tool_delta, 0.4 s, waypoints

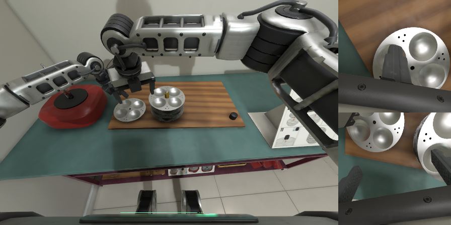R -122 279 319, -10 97 24, 91 0 42, 110. L -221 381 435, 22 93 29, 80 0 -61, 0. Base. Head 0 50. Camera 453, 0 77 64, 100 0 0

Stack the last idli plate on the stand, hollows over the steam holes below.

R499458558500502500500 L510480512489491532500 B500500500
